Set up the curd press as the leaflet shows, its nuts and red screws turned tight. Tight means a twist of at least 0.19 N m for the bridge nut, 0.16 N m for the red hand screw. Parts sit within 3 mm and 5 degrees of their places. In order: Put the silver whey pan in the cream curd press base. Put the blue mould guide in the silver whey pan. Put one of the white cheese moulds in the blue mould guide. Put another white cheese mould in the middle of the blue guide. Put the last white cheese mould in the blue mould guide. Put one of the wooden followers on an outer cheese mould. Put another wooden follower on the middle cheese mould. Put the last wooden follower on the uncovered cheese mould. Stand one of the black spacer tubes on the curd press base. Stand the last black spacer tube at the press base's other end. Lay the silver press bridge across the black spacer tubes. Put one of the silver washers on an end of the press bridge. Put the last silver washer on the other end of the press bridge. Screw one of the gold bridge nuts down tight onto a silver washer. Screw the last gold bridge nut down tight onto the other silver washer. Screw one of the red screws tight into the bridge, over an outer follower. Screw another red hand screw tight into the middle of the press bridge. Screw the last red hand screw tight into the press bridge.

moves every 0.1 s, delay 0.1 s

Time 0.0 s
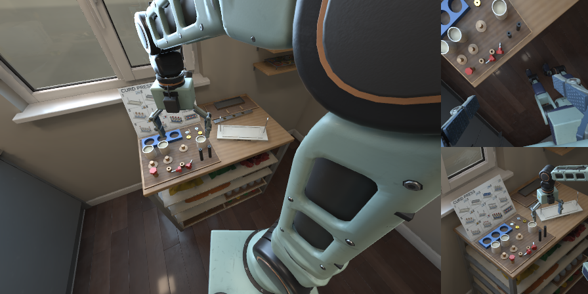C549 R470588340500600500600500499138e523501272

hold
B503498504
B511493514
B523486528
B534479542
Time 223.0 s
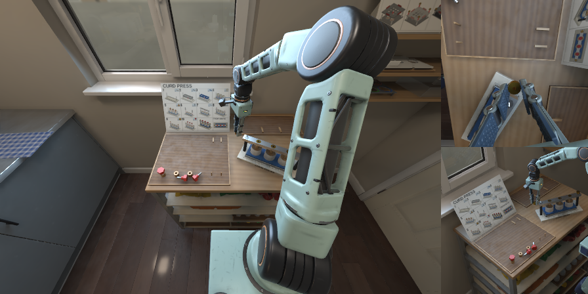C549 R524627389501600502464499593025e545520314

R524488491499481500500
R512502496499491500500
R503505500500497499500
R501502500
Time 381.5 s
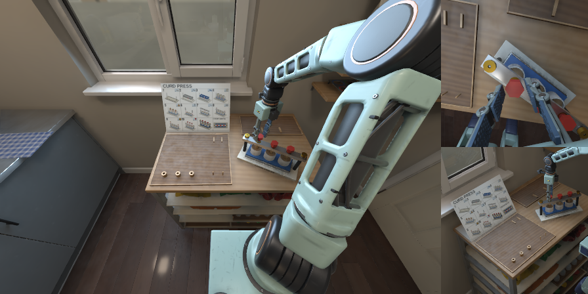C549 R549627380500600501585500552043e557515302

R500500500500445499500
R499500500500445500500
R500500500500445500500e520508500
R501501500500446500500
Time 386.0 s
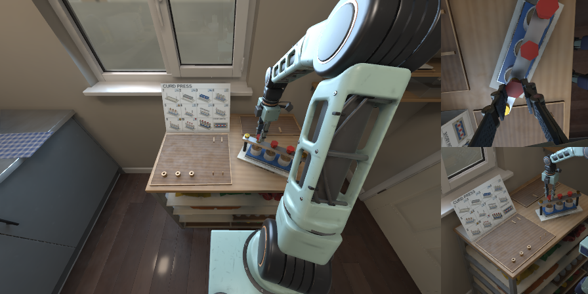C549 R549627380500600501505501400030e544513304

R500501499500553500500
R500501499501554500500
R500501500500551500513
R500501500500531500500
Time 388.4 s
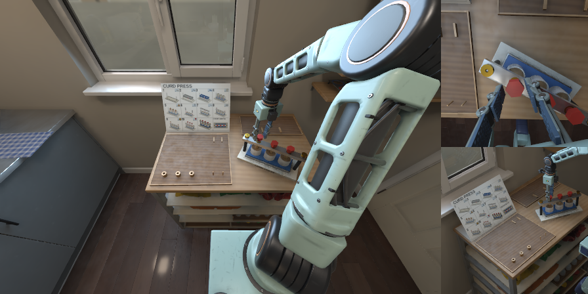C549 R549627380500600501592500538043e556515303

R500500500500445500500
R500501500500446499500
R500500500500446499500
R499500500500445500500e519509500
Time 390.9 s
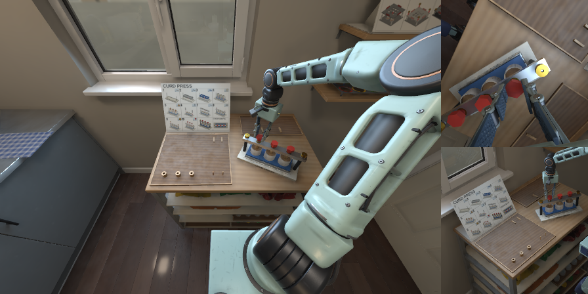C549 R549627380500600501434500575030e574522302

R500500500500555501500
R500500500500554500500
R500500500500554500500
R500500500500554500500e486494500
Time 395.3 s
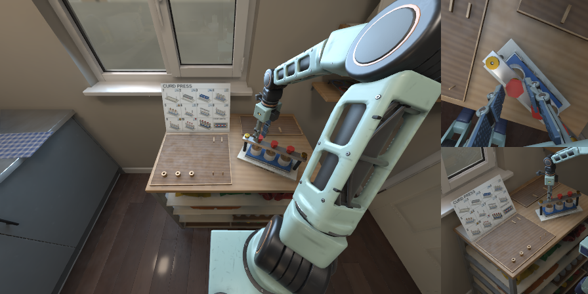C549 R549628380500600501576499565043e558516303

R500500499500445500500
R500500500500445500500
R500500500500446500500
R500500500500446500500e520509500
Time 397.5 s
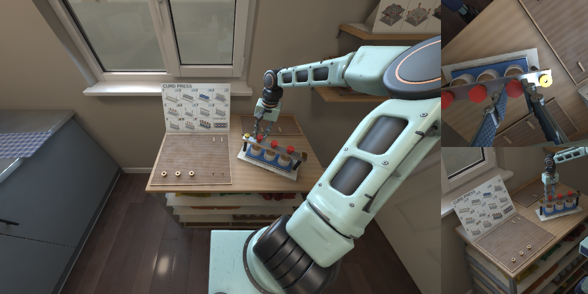C549 R549628380500600501408500539030e577525303

R500500500500555500500
R500500500500555500500
R500500500500554500500
R500500500500555500500
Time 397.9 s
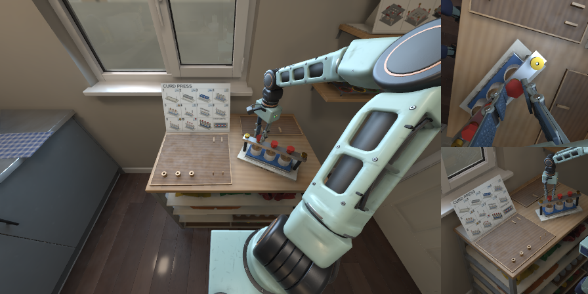C549 R549628380500600501459499591030e570521303

R500500500500555500500e485493499
R500500499500554500500
R501500499500554500500
R501500499500555500500
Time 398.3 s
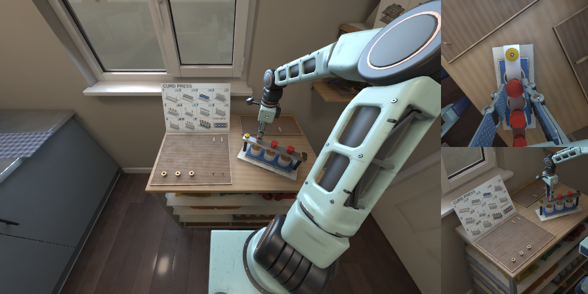C549 R549628380500600501539499592030e563517303

R500500499500555500500
R500500499500555500500
R500500499500554500500
R500500499500555500500e489497500
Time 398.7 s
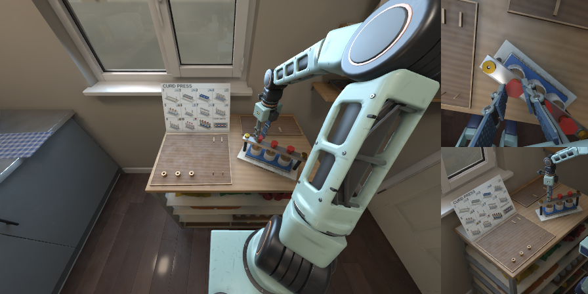C549 R549629380500600501594500534030e556515303

R500500499500555500500
R500500499500554500500
R500500499500554500500
R500500499500554500500
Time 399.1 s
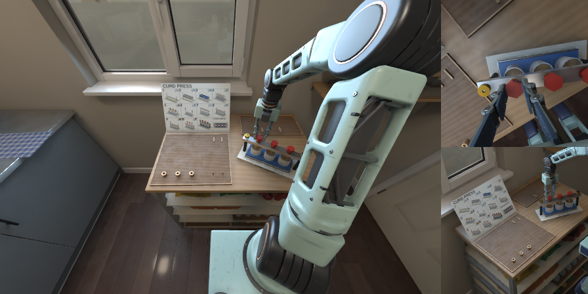C549 R549629380500600501589500454030e550514304

R500500499500555500500
R500500499500555500500
R500500499500555500500
R499500499500554500500e491499500
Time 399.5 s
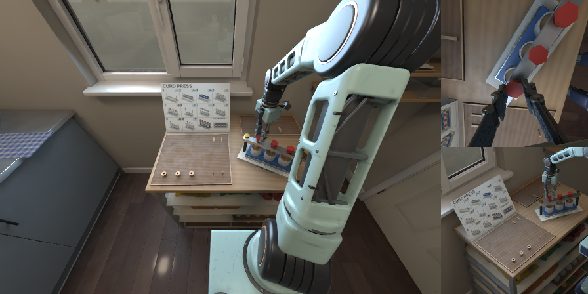C549 R549629380500600501527501404030e544513304

R499501499500554500500
R500501499500554500500
R500501499500555500500
R500501500501550500513
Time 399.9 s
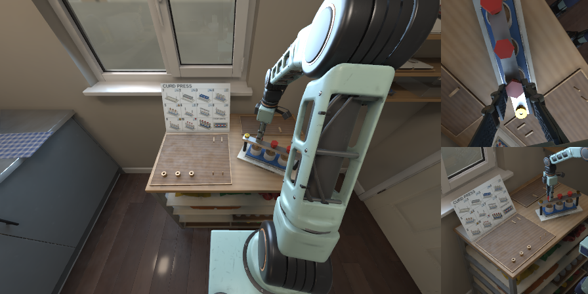C549 R549629380500600500448500415030e540513305

R500500500500531500500
R500500500500511500500
hold
R500500500500496500500
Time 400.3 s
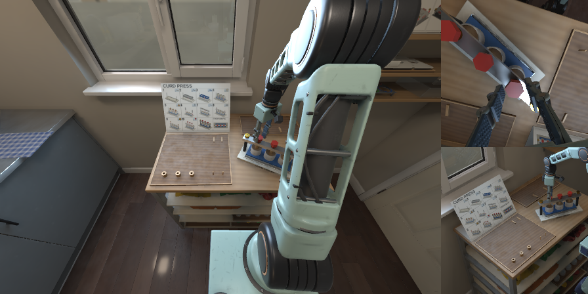C549 R549629380500600501414500449043e537513305

R500500500500477500500
R500500500500457500500
R500500500500447500500
R500500500500445500500e514500498
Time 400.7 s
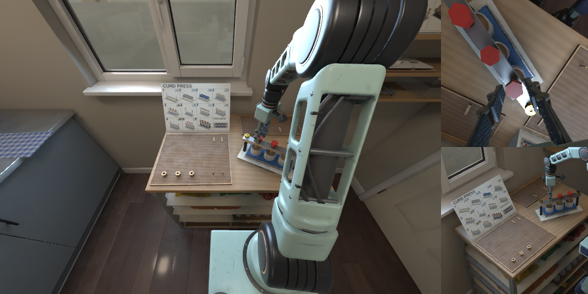C549 R549629380500600501435500424043e539513305

R500500500500446500500
R500500500500446500500
R499500500500445500500
R500500500500446500500
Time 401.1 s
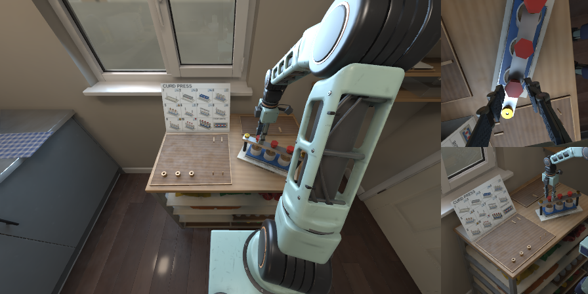C549 R549629380500600501512501401043e544513304

R501500500500445500500
R500500500500445500500e515502499
R499500500500445500500
R500500500500446500500
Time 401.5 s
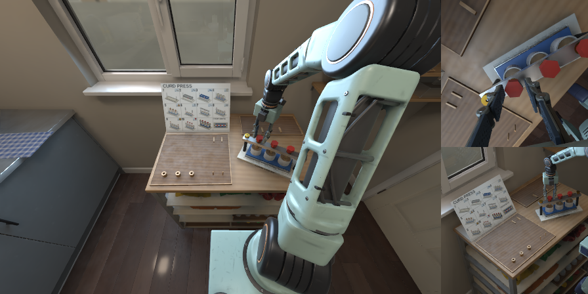C549 R549629380500600501581500442043e549514304

R500500500500446500500
R500500500500446500500
R500500500500445500500
R500500500500446499500e516505500
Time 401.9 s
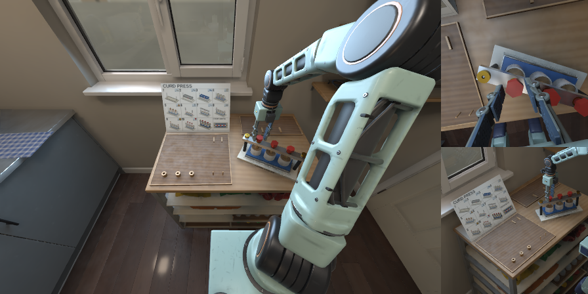C549 R549629380500600501598500519043e555515303

R500500501500446499500
R500500500500445500500
R500500500500446500500
R500500500500446500500
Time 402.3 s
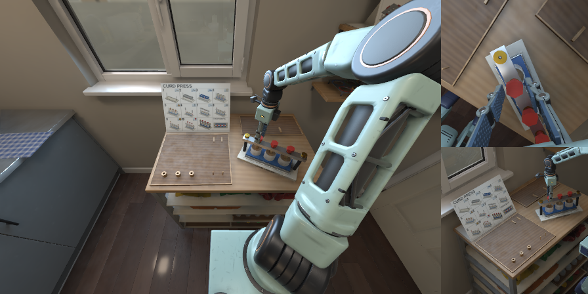C549 R549629380500600501552499585043e562517303

R500500500500445500500
R500500500500446500500
R500500500500446499500e520511501
R500500501500446499500
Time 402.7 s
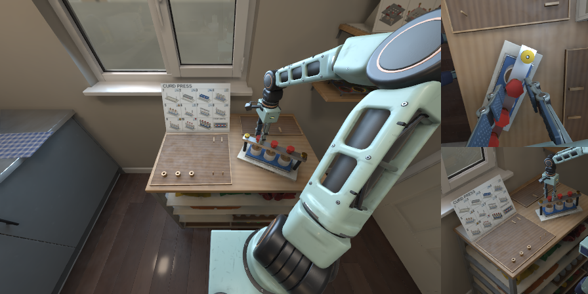C549 R549629380500600501474499596043e568520303

R500500500500445500500
R499500500500448500500
R500501500500469500500
hold
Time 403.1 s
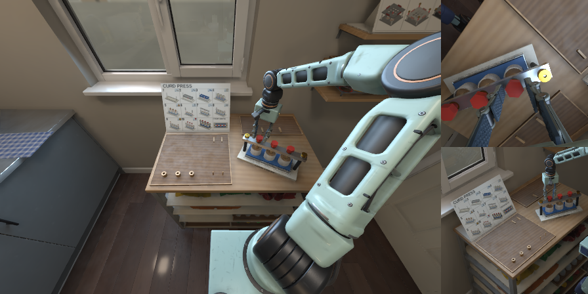C549 R549629380500600501412500548043e577525303

R500500500500499500500
hold
R500500500500500500477
R500500500
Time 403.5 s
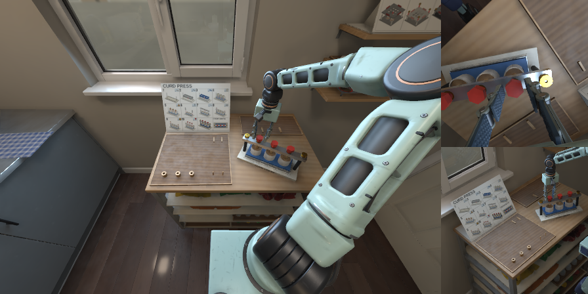C549 R549629380500600501408500540043e578525303

hold
hold
hold
hold
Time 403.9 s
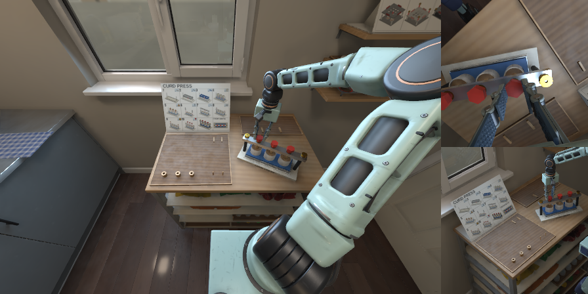C549 R549629380500600501408500539030e578525303

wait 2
R500500500500522500500
R500499500500544500500
R500499500500552500500
R500499500500552500500
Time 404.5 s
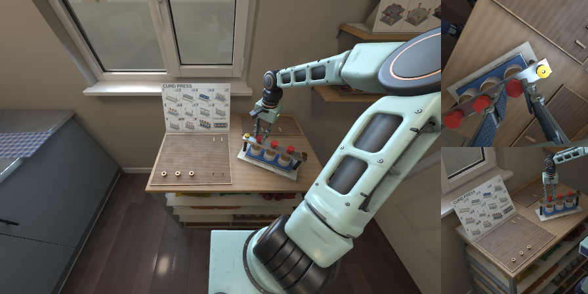C549 R549629380500600501432499573030e574523303

R500499500500553500500e485491500
R500499500500553501500
R500499499500554501500
R500499499500552500500
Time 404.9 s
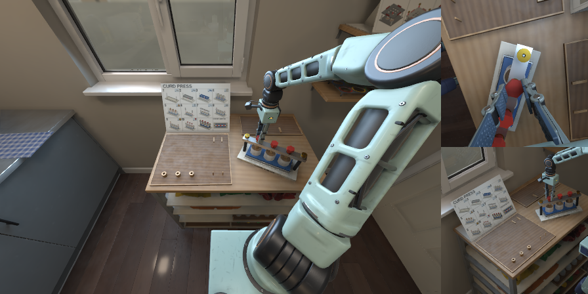C549 R549629380500600501505499600030e567519303

R500499500500552500500
R500499500500553500500
R500499500500552500500
R500499499500552500500
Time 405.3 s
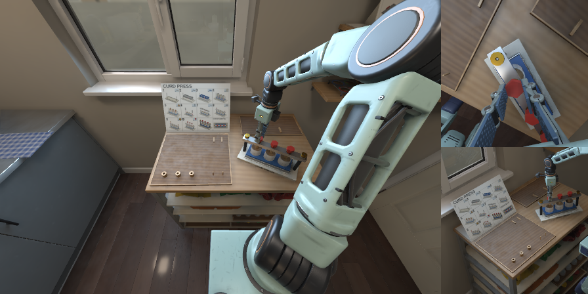C549 R549630380500600501574499567030e560516303

R500499499500553500500e489497500
R500499499500552501500
R500499499500553501500
R500499499500553500500
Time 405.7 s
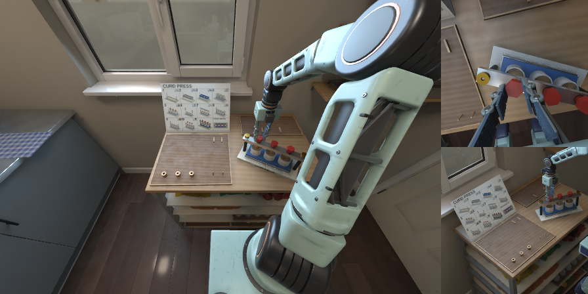C549 R549630380500600501600500495030e554515304

R500499499500553500500
R500500499501552500500
R500500499501552500500
R500500499500552500500
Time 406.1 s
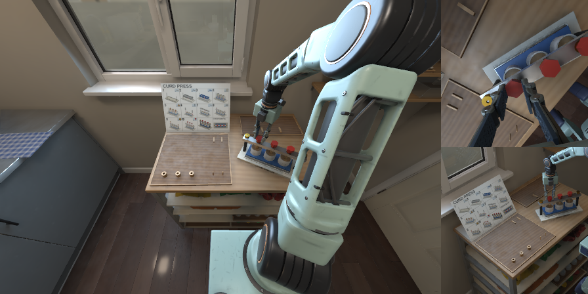C549 R549630380500600501566500425030e548514304

R500500499501552500500
R500500499501551500500e492499499
R500500499500542500500
R500499499501532500500
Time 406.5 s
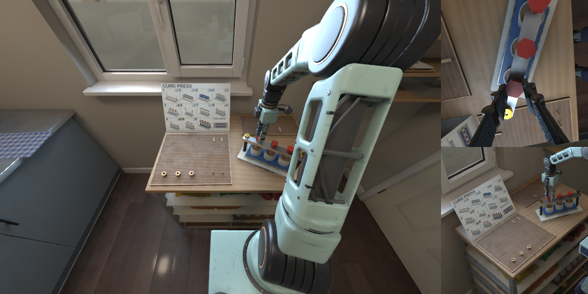C549 R549630380500600500496500400030e543513305

R500499499501527500500
R500499499500526500500
R500499499500526500500
R500499499500526500500
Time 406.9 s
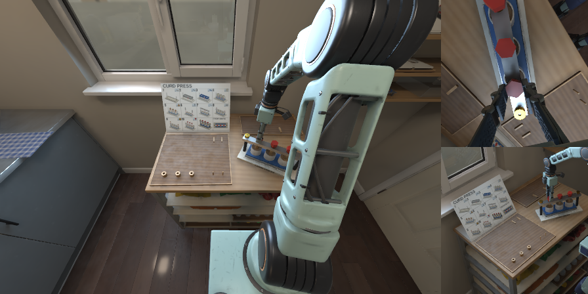C549 R549630380500600501457501410030e541513305

R500499499500526500500
R500499499500525500500
R500500500500497500500
hold
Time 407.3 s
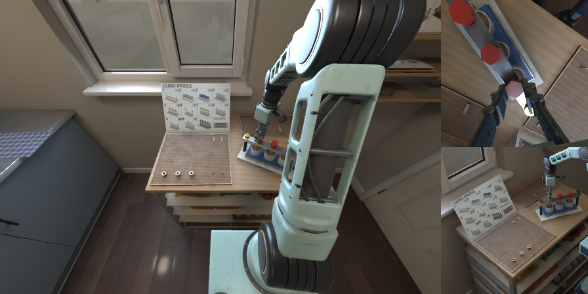C549 R549630380500600501430500429030e538513305

hold
hold
hold
R500500500500503500500
R500500500500507500500
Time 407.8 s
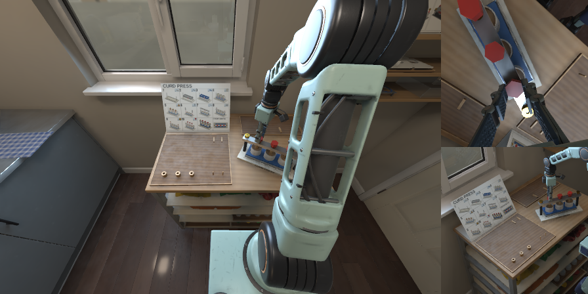C549 R549630380500600501437500422030e539513306

R500500500500510500500
R500500500500511500500
R500500500500509500500
R500500500500506500500
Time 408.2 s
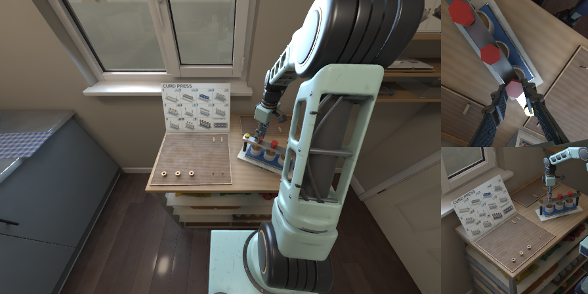C549 R549630380500600501428500430030e538513306

R500500500500505500500
R500500499500506500500
R500500500500499500500
hold
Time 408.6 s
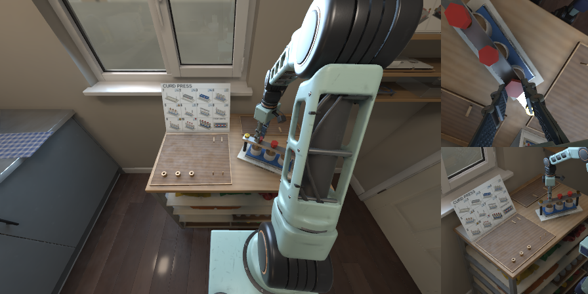C549 R549630380500600501426501433030e538513306

hold
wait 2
R500500500500500500516
hold
hold
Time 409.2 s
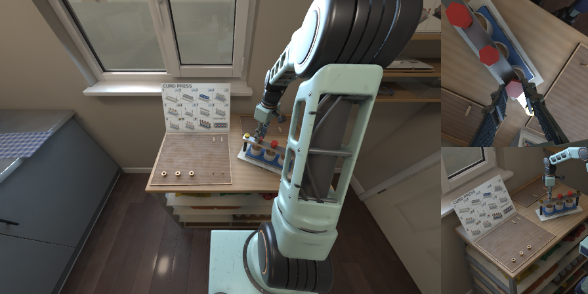C549 R549630380500600501426500432031e538513306

R500500500500499500500
hold
hold
hold
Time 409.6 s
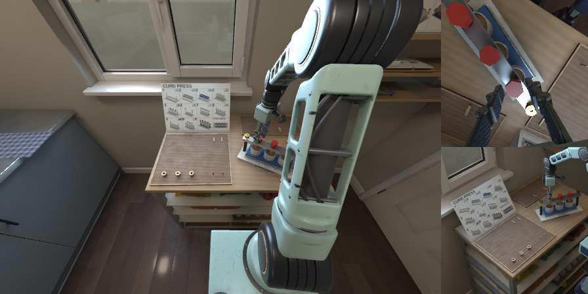C549 R549630380500600501427500432046e538513306

hold
R500486499
R499471496500500500540
R498459487500500500540
R498454479500500500540
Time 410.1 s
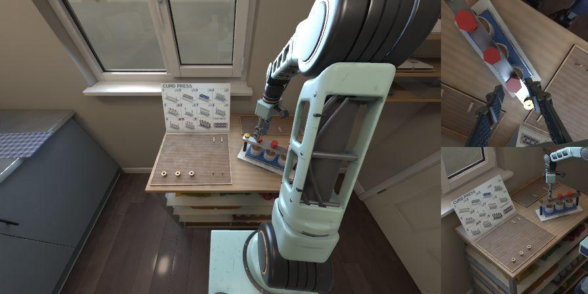C549 R548622379500600501427501432050e537511302

R497451474500500500536
R497455473
R498465479
R499477486
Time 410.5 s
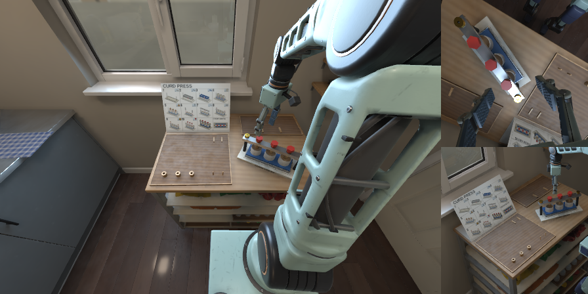C549 R547602368500600502427501432088e536504286

R500489493
hold
R500500500
hold
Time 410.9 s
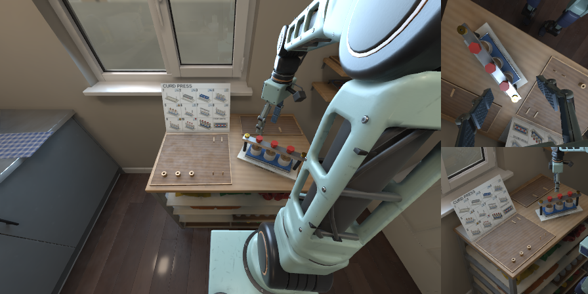C549 R547597365500600501427501432090e535503281

hold
hold
hold
hold
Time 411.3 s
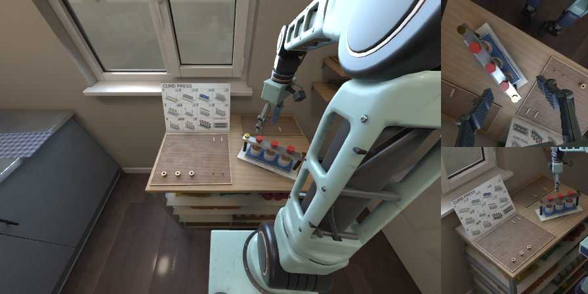C549 R547597365500600501427500432090e535503281

hold
hold
hold
hold
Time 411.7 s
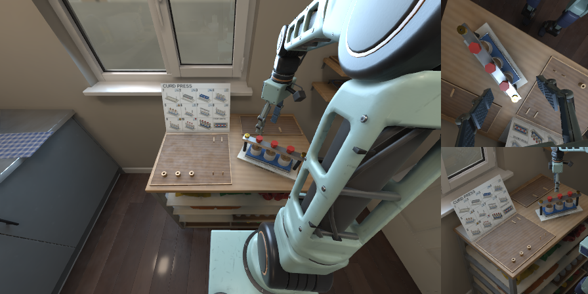C549 R547597365500600501427500432090e535503281

done
